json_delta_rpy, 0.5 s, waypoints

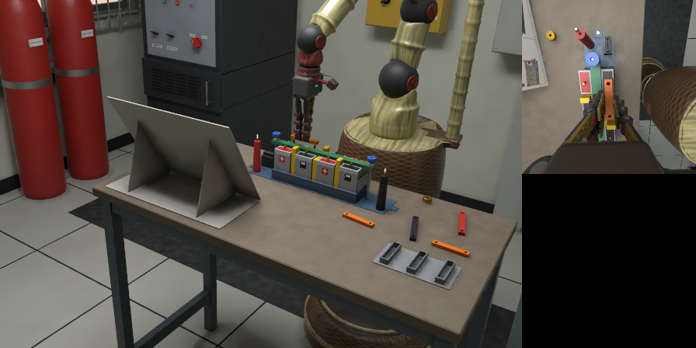R 394 -177 145, 0 -1 -100, -99 10 0, 15. Base. Camera 1799 413 713, -80 -42 -42, -47 88 2

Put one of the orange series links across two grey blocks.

{"arm": {"position": {"x": 1.6, "y": 1.9, "z": -4.6}, "rotation": {"roll": -0.1, "pitch": 0.6, "yaw": -0.5}, "grip": 0.00}, "base": {"forward": 0.0, "left": 0.1, "turn_left": 0.0}}
